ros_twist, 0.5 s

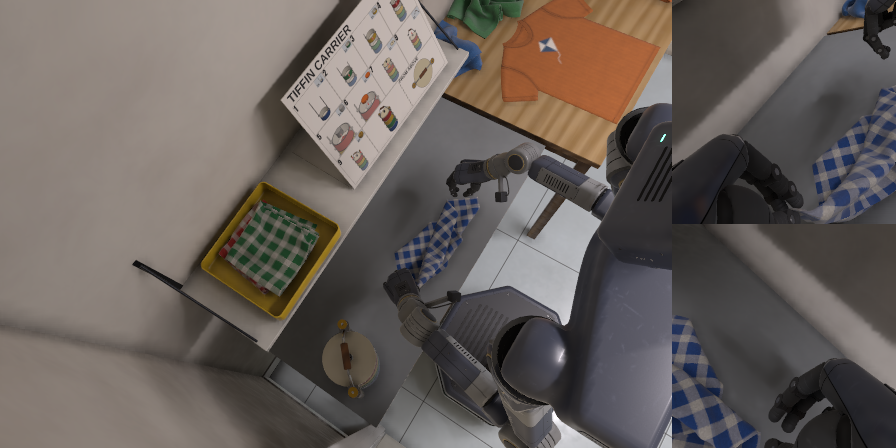R 378 -215 110, 2 12 -99, 95 30 6, 13, tips 16 34 125, 24 62 126, 6 61 125, -10 41 63, -21 40 58. L 357 110 153, 1 -16 -99, -85 52 -9, 0, tips 14 -39 125, 24 -51 126, 6 -51 125, -11 -43 56, -22 -42 51. Base. Camera 206 372 1484, 29 -21 -93, -82 -56 -13

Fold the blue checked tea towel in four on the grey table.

right_twist: {linear: {x: 0.018, y: -0.030, z: 0.066}, angular: {x: -0.03, y: 0.00, z: 0.22}}
right_gripper: {position: 0.028}
right_thumb: {thumb_x: -0.001, thumb_y: -0.020, thumb_z: 0.000}
right_index: {index_x: 0.000, index_y: 0.011, index_z: -0.003}
right_middle: {middle_x: 0.000, middle_y: 0.021, middle_z: 0.000}
right_ring: {ring_x: 0.000, ring_y: 0.000, ring_z: 0.002}
right_little: {little_x: 0.000, little_y: 0.000, little_z: 0.000}
left_twist: {linear: {x: 0.008, y: 0.038, z: -0.014}, angular: {x: 0.00, y: 0.00, z: -0.09}}
left_gripper: {position: 0.000}
left_thumb: {thumb_x: 0.000, thumb_y: 0.000, thumb_z: 0.000}
left_index: {index_x: 0.000, index_y: 0.000, index_z: 0.000}
left_middle: {middle_x: 0.000, middle_y: 0.000, middle_z: 0.000}
left_ring: {ring_x: 0.000, ring_y: 0.000, ring_z: 0.000}
left_little: {little_x: 0.000, little_y: 0.000, little_z: 0.000}
cmd_vel: {linear: {x: 0.000, y: 0.000}, angular: {z: 0.000}}
